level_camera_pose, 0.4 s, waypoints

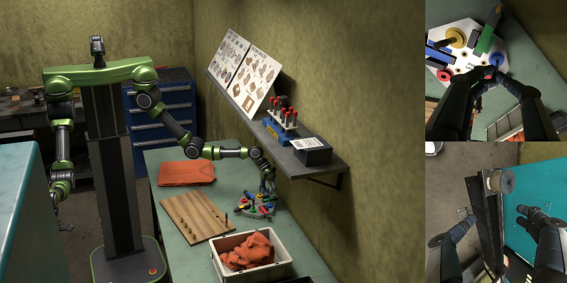R -634 1135 1208, 17 74 -65, 20 -67 -71, 70, tips 0 -44 146, 12 43 147, -12 43 147. L 284 1274 1852, 5 99 -13, 76 -13 -64, 0, tips 0 6 144, 12 -9 146, -12 -1 144. Base. Camera 1386, -1 46 89, 100 1 0
R341784552517574435520433429070t500500500i500500500m500500500 L571819713505599487576487436000t500500500i500500500m500500500 B500500500

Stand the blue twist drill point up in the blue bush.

Rt500499500i500501500m500501500 L571820714505599487576487436000t500489494i500516492m500504498
